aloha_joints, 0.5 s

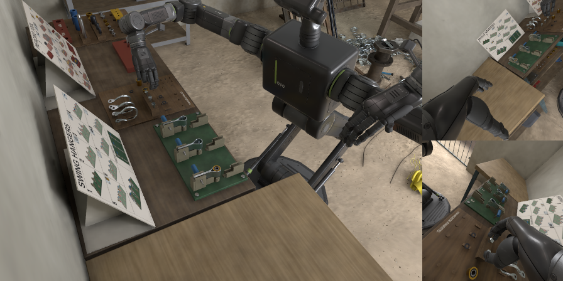R joints 126 80 -107 92 128 -81 -63, 444 -396 92, 1 0 -100, 26 97 1, 32, tips 15 23 124, 24 70 126, 7 71 125, -10 40 66, -22 38 59. L joints 128 80 -55 108 114 -109 12, 326 365 312, 0 0 -100, -87 49 0, 96, tips 15 12 123, 21 -106 124, 4 -106 125, -13 -107 122, -28 -104 102. Torso joints 171. Base. Camera 999 546 861, -48 -52 -71, -75 67 2
[2.232, 1.405, -0.964, 1.887, 1.998, -1.896, 0.202, 1.00, 0.015, 0.012, 0.123, 0.021, -0.106, 0.124, 0.004, -0.106, 0.125, -0.013, -0.107, 0.122, -0.028, -0.104, 0.102, 2.207, 1.400, -1.863, 1.612, 2.227, -1.410, -1.106, 0.34, 0.015, 0.023, 0.124, 0.024, 0.070, 0.126, 0.007, 0.071, 0.125, -0.010, 0.040, 0.066, -0.022, 0.038, 0.059, 0.171, 0.000, 0.000, 0.000]

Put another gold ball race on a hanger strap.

[2.232, 1.405, -0.964, 1.887, 1.998, -1.896, 0.201, 1.00, 0.015, 0.012, 0.123, 0.021, -0.106, 0.124, 0.004, -0.106, 0.125, -0.013, -0.107, 0.122, -0.028, -0.104, 0.102, 2.200, 1.443, -1.900, 1.280, 2.238, -1.619, -1.418, 0.33, 0.015, 0.023, 0.124, 0.024, 0.071, 0.126, 0.007, 0.071, 0.125, -0.010, 0.041, 0.065, -0.021, 0.038, 0.059, 0.171, 0.000, 0.000, 0.000]
